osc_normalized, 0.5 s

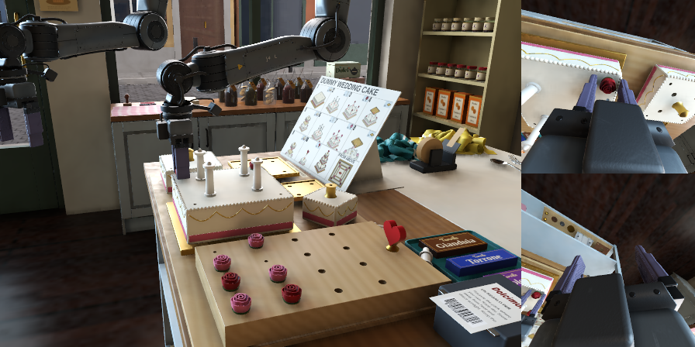R 508 -332 946, 0 0 -100, 0 -100 0, 94. L 343 -17 871, -1 1 -100, -69 -72 0, 40. Base. Camera 1091 589 1182, -84 -45 -32, -47 88 0

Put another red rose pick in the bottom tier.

[0.000, 0.000, 0.000, 0.000, 0.000, 0.000, -1.00, 0.031, -0.013, 0.192, -0.003, -0.009, 0.014, 0.06, 0.000, 0.000, 0.000]
